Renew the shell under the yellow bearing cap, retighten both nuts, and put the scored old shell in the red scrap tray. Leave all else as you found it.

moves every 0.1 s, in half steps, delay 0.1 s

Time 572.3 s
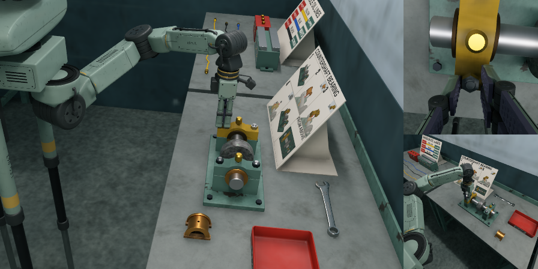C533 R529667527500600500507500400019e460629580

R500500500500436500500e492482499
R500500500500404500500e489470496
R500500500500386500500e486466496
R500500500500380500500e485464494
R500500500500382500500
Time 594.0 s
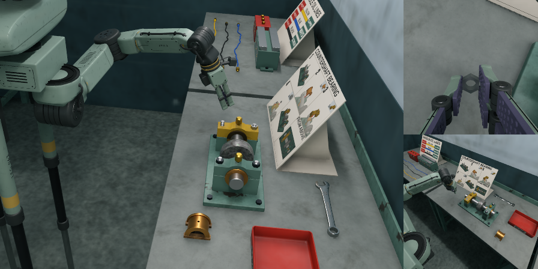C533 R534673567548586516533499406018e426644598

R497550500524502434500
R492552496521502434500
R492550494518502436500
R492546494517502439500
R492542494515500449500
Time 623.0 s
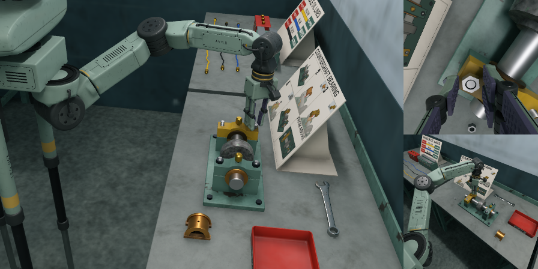C533 R554666526500600500404500471027e473619563

R500500500500618500500e507520505
R500500500500622500500
R500500500500620500500e505516503
R500500500500622500500
R500500500500620500500e505516503
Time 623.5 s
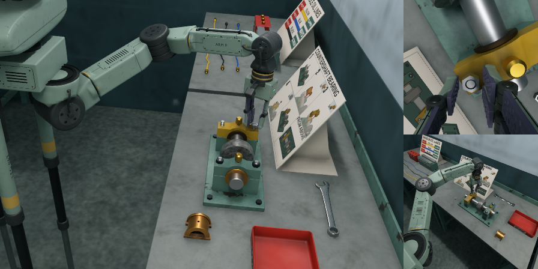C533 R554666526500600500429500570027e475624564

R500502500500622500500
R500500500500622500500e506514501
R500500500500620500500
R500498500500622500500e503510500
R502500499500622500500
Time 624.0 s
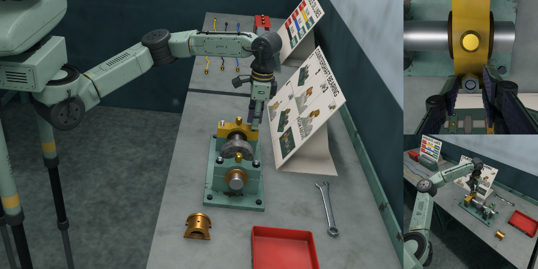C533 R554666526500600500528500596027e476628565

R500502500500620500500e506514501
R500502500500622500500
R500500500502620499500e503506500
R499500498502622499500e497490500
R500500500500620500500e496486498
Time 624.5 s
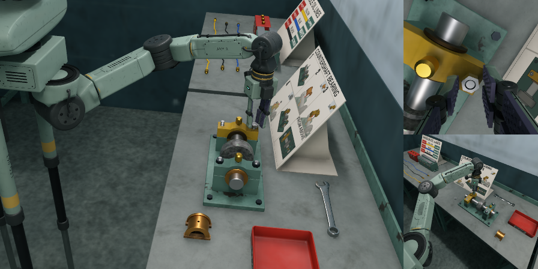C533 R554666526500600500598500521027e477630565

R500500500500622500500
R500500500500624500500e504508499
R500500500500624500500e504506499
R500500500500622500500e497490500
R500500500500622500500e497490500
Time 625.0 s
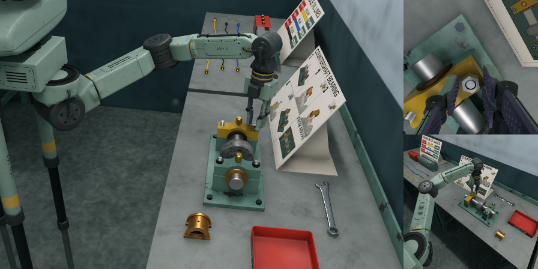C533 R554666526500600500564500423027e477630565

R500500500500612500500
R500500500500572500500
R500500500500528500500
hold
R500500500500500500500
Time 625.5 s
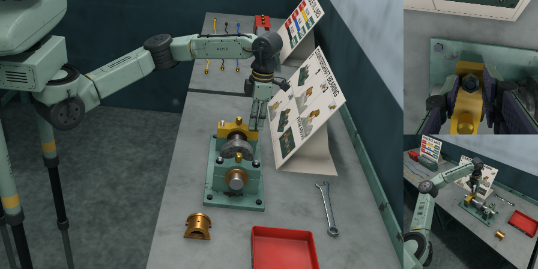C533 R554666526500600500505500400027e477631565

hold
R500500500500500500482
hold
hold
hold
hold
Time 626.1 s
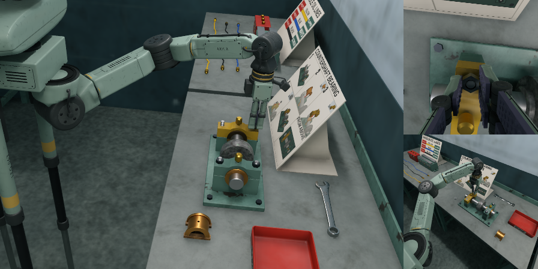C533 R554666526500600500505500400019e477631565

hold
R500500500500492500500e497492500
R500500500500454500500e494486499
R500500500500412500500
R500500500500388500500e494486499
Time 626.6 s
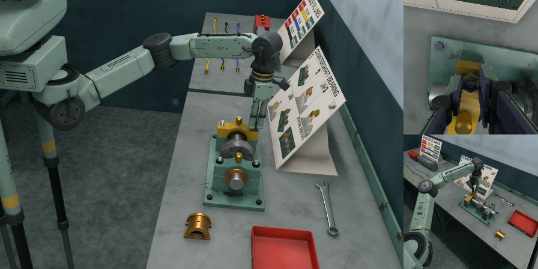C533 R554666526500600500526500403018e476629565

R500500500500384500500
R500500500500386500500
R500500500500384500500e496484498
R500500500500384500500
R500500500500382500500e493480498
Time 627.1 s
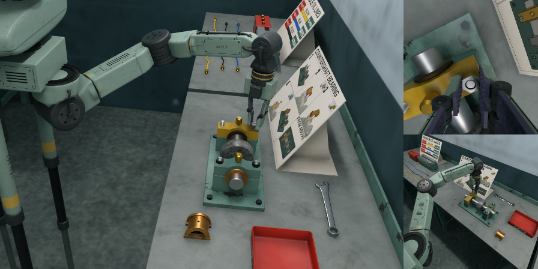C533 R554666526500600500596500472018e475625565

R500500500500384500500
R500500500500384500500e495482497
R500500500500384500500e495478494
R500500500500384500500
R500500500500382500500e495478494
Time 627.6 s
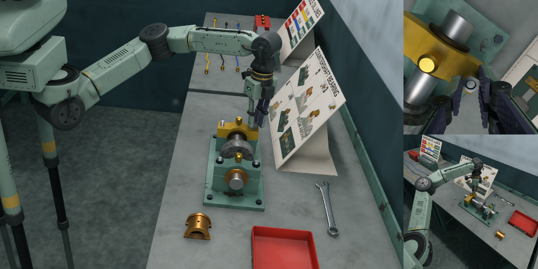C533 R554666526500600500573500568018e473621564

R500500500500382500500
R500500500500384500500e502498499
R500500500500384500500
R500500500500384500500
R500500500500382500500e502502499
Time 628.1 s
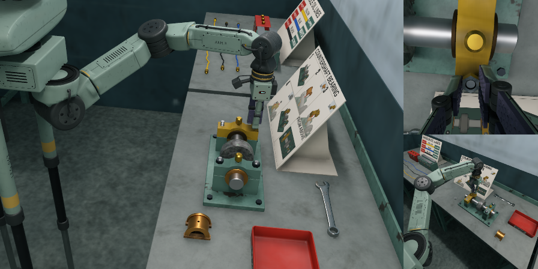C533 R554666526500600500479500598018e473619563

R500500500500382500500
R500500500500382500500
R500500500500384500500e503502500
R500500500500392500500
R500496500500430500500
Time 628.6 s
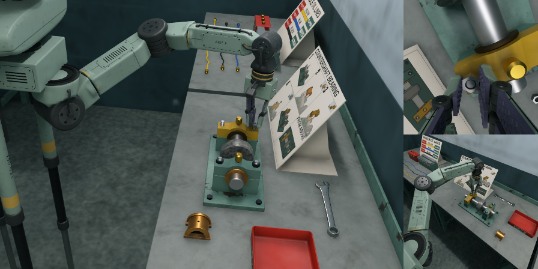C533 R554666526500600500405500531018e473619563

R500494500500472500500
R500494500
hold
hold
hold
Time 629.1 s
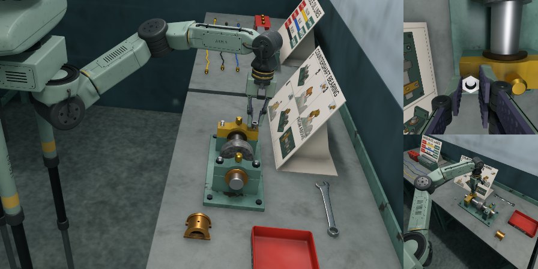C533 R554665526500600500401500510018e473618563

R500480503500514500500
R500466510500530500500
R503472529500554500500e497500503
R504496546500576500500e493510514
R504516556500596500500e492520522
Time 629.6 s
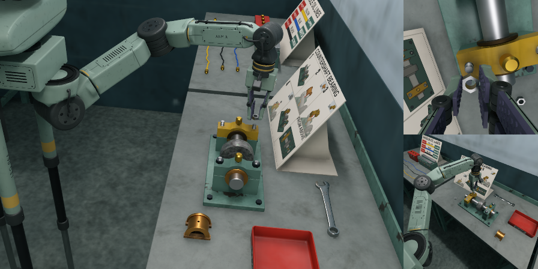C533 R555660531500600500411500545018e472619563

R503526551500604500500e495530525
R503530544500610500500e496534524
R503534542500612500500e499534521
R503534539500614500500e498534520
R504534536502612499500e497530518
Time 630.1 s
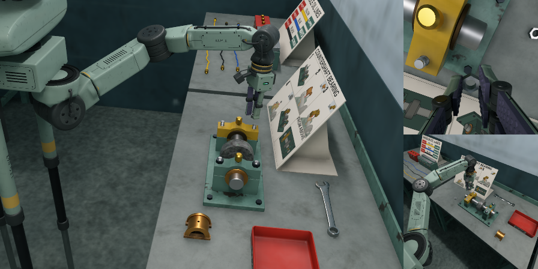C533 R555668543500600500487500599018e471627569

R504534536502612499500e494528518
R502536534500612500500e497530515
R502538534500612500500e493528516
R502542534500612500500e494530515
R502546534502614499500e493530516
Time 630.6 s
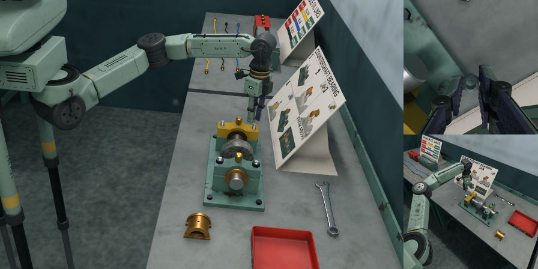C533 R556678552500600500576500565018e470634574

R503552532500610500500e496534514
R502558527500598500500e497534513
R502562522500582500500e495536512
R502548512502550499500
R500530503
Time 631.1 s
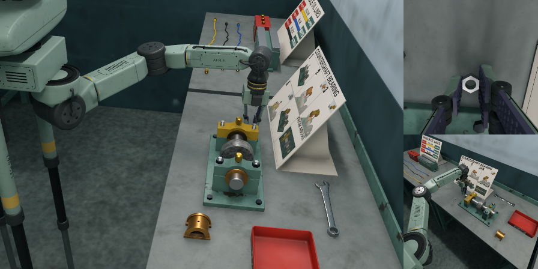C533 R557692558500600500600500494018e469643577

R499514498
hold
R500500500
hold
R500500500500500500514
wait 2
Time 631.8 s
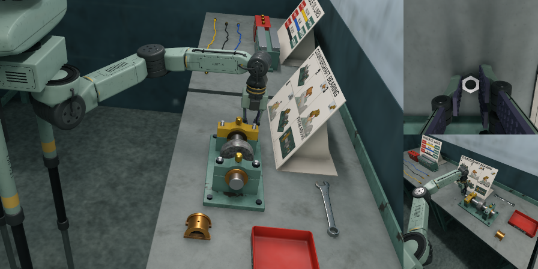C533 R556694558500600500600500493021e469644577

hold
hold
hold
R500496500
R500476500499506496500
R500448497500514490500
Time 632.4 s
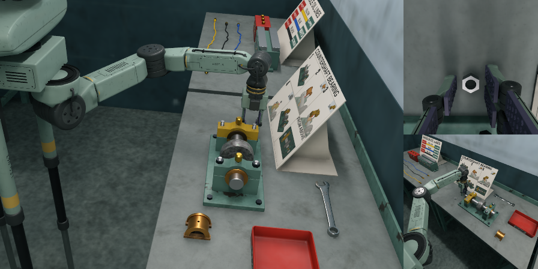C533 R556693558500600500600500492032e468643577

R495418488501538473500e459468529
R489402478504562458500e430470547
R482400466512578449500e421480552
R477408457519584448500e420492548
R473420445530586452500e432498537
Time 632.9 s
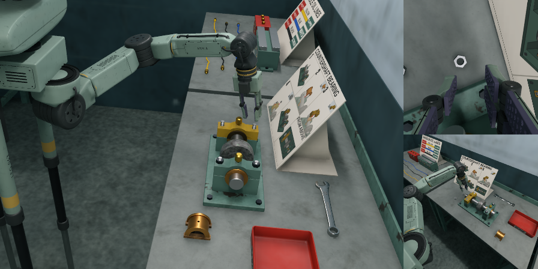C533 R554671552531595499581473448032e452637587

R468430439537584457500e442502530
R460438426544584462500e452494521
R455448420547580466500e462488513
R457472422542564479500e479488506
R463498432535548486500e491492502
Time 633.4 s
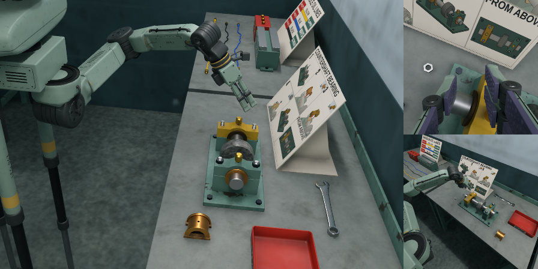C533 R544655535561579496513485402032e441635592

R476530458523530494500e497506503
R488550479512518498500e497520505
R498548494503508500500
R499538498
R500520500
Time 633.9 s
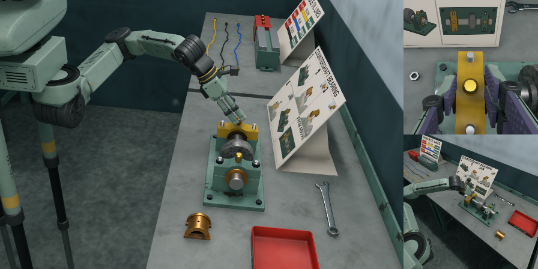C533 R540663527563577495493500400032e441639593

hold
R501502502
hold
R500502500500500500467
hold
hold
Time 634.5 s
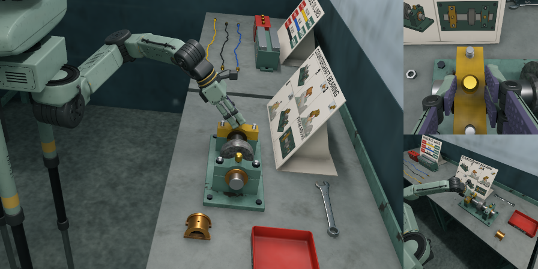C533 R540664526563577495492499400030e441640593

hold
hold
hold
R500498500
R500482500
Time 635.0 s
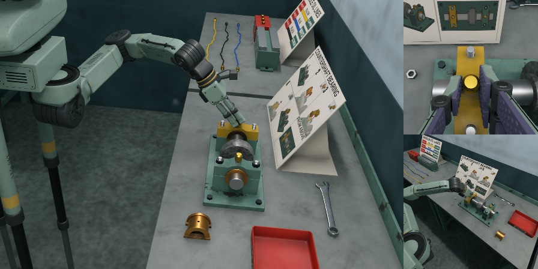C533 R540665527563577495493500400019e440639593

R500462500
R502442499
R497432500
R498438504e499470493
R499448511502498499500e496474495
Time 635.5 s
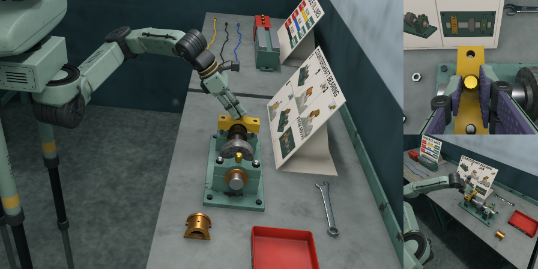C533 R540654527563578495492499400019e441634592

R501466533502496499500e486484501
R504484556499494498500e475504510
R505504581499488498500e463516518
R505520594500486500500e461526519
R505530597500484500500e463528518
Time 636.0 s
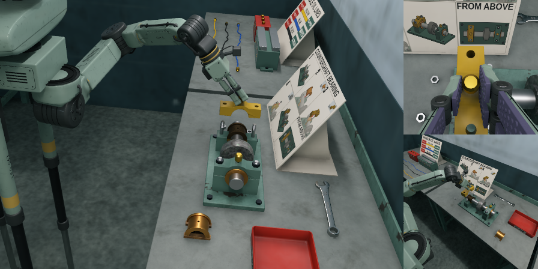C533 R541651540563578499499500400019e435635594

R505536597500482500500e464530516
R506538599502480499500e463526515
R504542593500482500500e470528511
R505546591500482500500e470530511
R504550590502482499500e472530510
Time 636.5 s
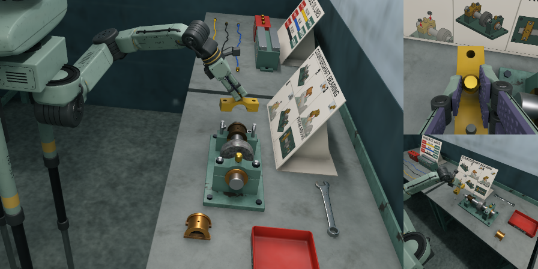C533 R543662565562578509514500401019e427643598

R503556586502484499500e474534509
R504558574500486497500e479536506
R503558557500490497500e485536504
R501550533502494499500e485530504
R499538514e496520501
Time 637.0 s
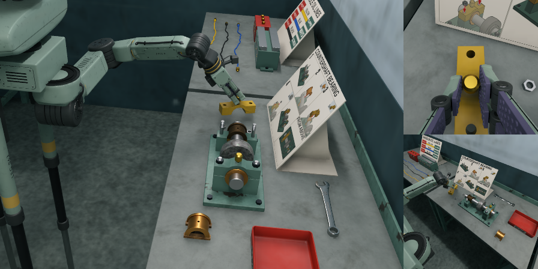C533 R544678584561577517526500403019e422652599

R498522501e496512501
R497510500e496508501
R497498497499500498500e496502501
Re498502501
hold
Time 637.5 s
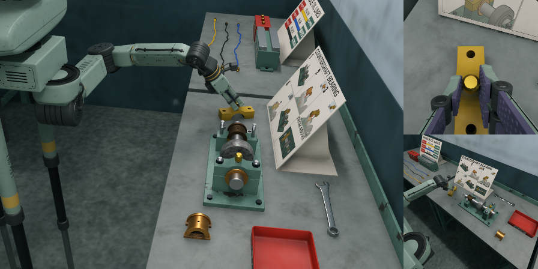C533 R544682585561577517527500404019e422654599

R500502500500500500540
R500502500500500500540
R500502500499500498540
R500504500497500500540
R500504500498500501536
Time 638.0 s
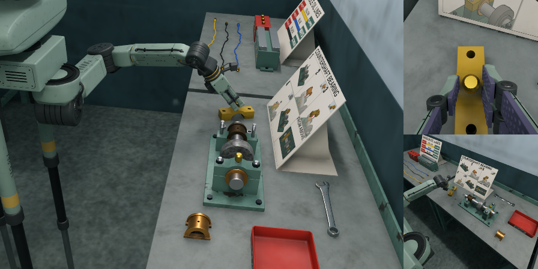C533 R544682585561577517527500404034e422655599

hold
hold
hold
hold
hold
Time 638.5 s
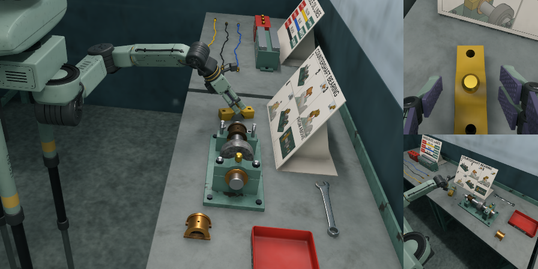C533 R544683585561578517527500404066e422655599

R500494500
R500474500
R500452497
R497438484500502500500e506462498
R495436463500506500500e507460496
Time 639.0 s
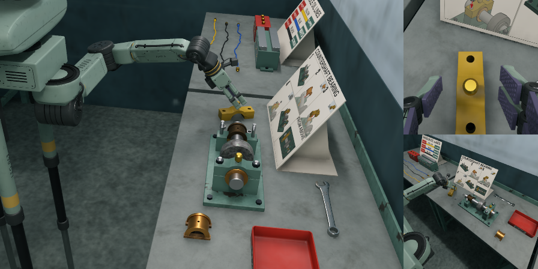C533 R544675584561578516526500404066e423650599

R489440426500512500500e512466495
R485450396500518500500e516472494
R484462376500522500500e521472494
R483472372500524500500e525478493
R482480370499524498500e529484492
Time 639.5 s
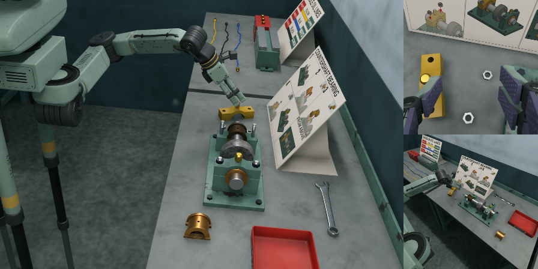C533 R540663558563577507511500401066e427642598

R480492372500524497500e534490491
R483504375500522497500e538492490
R484518386499518498500e538496490
R489534421499512498500e526508494
R493546457499508498500e513524500
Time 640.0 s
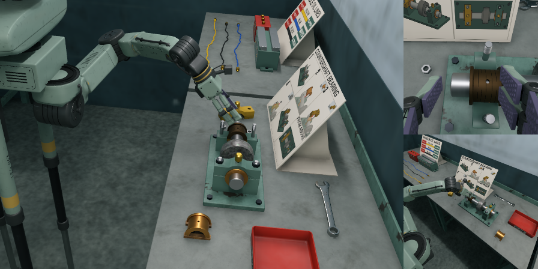C533 R536665529565576497495500400066e436641595

R497548484
R499542496
R500524500
hold
hold
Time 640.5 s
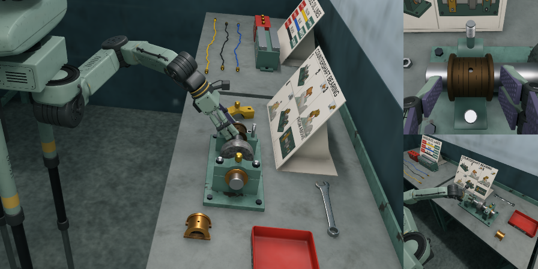C533 R536673527565576495493500400066e436646596

hold
R500502500500500500460
R500502500500500500460
R500500500500500500460
R500500500500500500460
R500500500500500500460
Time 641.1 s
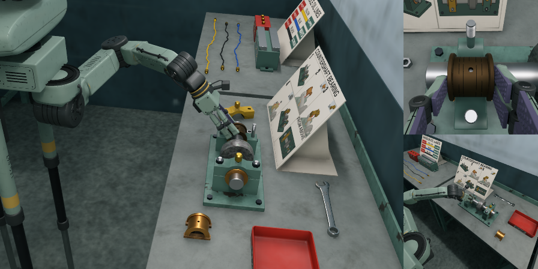C533 R536673527565576495493500400052e436646596

R500500500500500500490
R500486500500500500490
R500462500500500500490
R502436496
R501420489500502500500
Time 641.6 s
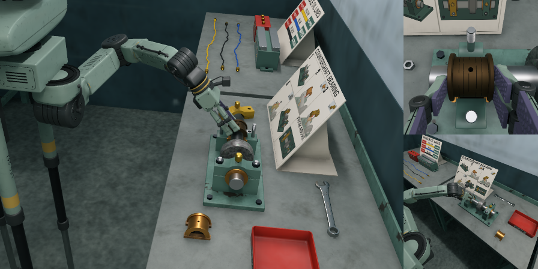C533 R536666527565576495493500400052e437642595

R506420464e530448480
R514430432500504500500e553438464
R520448398502506499500e574442452
R523468383502508499500e582452443
R524484374499508498500e586460435
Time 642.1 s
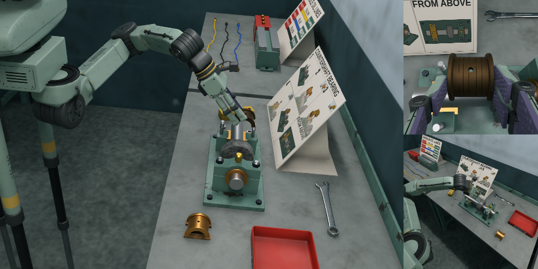C533 R540651507564576493488501401052e452628585

R525494376499510498500e581468431
R524504374499510498500e580476427
R524510372499512498500e579484420
R524516374499510498500e575492418
R525520376499510498500e581522413
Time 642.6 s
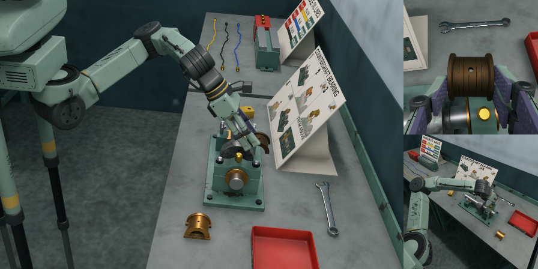C533 R546652475563577487480500402052e473622565

R524524377499512498500e579534410
R524530377499512498500e566526410
R523532380499510498500e553514407
R524536377499510498500e548516404
R523540383499510498500e541520405
